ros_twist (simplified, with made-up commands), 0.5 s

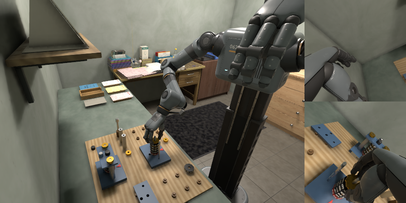R 497 -181 117, 1 1 -100, 100 -4 1, 35, tips 17 18 124, 26 70 125, 6 70 125, -14 43 56. L 580 180 586, 0 0 -100, -100 -1 0, 96, tips 17 13 122, 29 -106 123, 6 -107 125, -18 -107 121. Base. Camera 917 281 674, -57 -66 -48, -76 65 1

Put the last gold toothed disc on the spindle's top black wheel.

right_twist: {linear: {x: 0.000, y: 0.000, z: 0.001}, angular: {x: 0.00, y: 0.00, z: 0.00}}
right_gripper: {position: 0.041}
right_thumb: {thumb_x: -0.001, thumb_y: -0.032, thumb_z: 0.004}
right_index: {index_x: 0.000, index_y: 0.018, index_z: 0.002}
right_middle: {middle_x: 0.000, middle_y: 0.023, middle_z: 0.005}
right_ring: {ring_x: 0.000, ring_y: 0.000, ring_z: 0.000}
left_twist: {linear: {x: 0.000, y: 0.000, z: 0.000}, angular: {x: 0.00, y: 0.00, z: 0.00}}
left_gripper: {position: 0.096}
left_thumb: {thumb_x: 0.000, thumb_y: 0.000, thumb_z: 0.000}
left_index: {index_x: 0.000, index_y: 0.000, index_z: 0.000}
left_middle: {middle_x: 0.000, middle_y: 0.000, middle_z: 0.000}
left_ring: {ring_x: 0.000, ring_y: 0.000, ring_z: 0.000}
cmd_vel: {linear: {x: 0.000, y: 0.000}, angular: {z: 0.000}}
